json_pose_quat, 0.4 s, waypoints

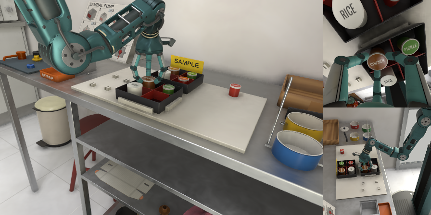R 476 -45 915, 1 0 -100, -82 -57 0, 45, tips 0 -31 152, 27 16 152, -27 15 152. Base. Camera -123 -452 1173, 77 44 -46, 52 -85 6
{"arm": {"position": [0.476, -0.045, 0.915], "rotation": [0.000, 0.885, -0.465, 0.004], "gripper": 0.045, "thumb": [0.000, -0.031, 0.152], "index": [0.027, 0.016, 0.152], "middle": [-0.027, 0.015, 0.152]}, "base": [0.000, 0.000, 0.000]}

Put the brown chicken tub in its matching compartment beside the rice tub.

{"arm": {"position": [0.476, -0.045, 0.909], "gripper": 0.051, "thumb": [0.000, -0.034, 0.152], "index": [0.030, 0.017, 0.152], "middle": [-0.030, 0.017, 0.152]}}
